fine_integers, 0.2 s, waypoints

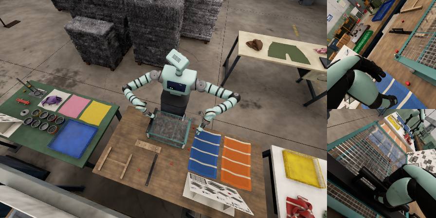R 442 -144 987, 0 0 -100, 17 99 0, 0, tips 12 38 103, 18 41 105, 5 39 104. L 473 293 1051, 0 0 -100, -96 28 0, 40, tips 13 -13 105, 18 -66 105, 4 -65 105. Base. Camera 993 102 2125, -52 -13 -85, -28 96 2
44219,-14388,98711,-2631,-31274,40,0,1206,3793,10311,1752,4069,10475,460,3873,10405,47320,29340,105089,18848,-25096,6,4005,1266,-1300,10466,1775,-6583,10545,390,-6547,10515,0,0,0

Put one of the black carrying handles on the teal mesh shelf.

44250,-14420,98571,-2634,-31273,37,0,1901,5794,9310,1544,2197,9476,426,3246,10027,47314,29318,105097,18843,-25091,-3,4049,1281,-1247,10484,1773,-6595,10544,388,-6536,10516,13,-3,-1
